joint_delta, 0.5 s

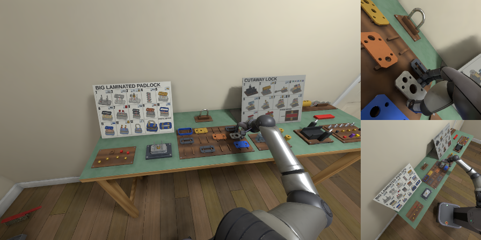R joints 148 120 56 90 -116 -71 0, 356 -589 24, 0 0 -100, 90 -43 0, 35, tips 13 16 104, 20 64 105, 5 64 105, -8 34 52. Torso joints 711. Base. Head -32 40. Camera 122 -48 543, 65 -41 -64, -53 -85 0

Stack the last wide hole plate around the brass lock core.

R505473476674460425691485t502522494i499487498m500489497r500501496 B500500500 E501500
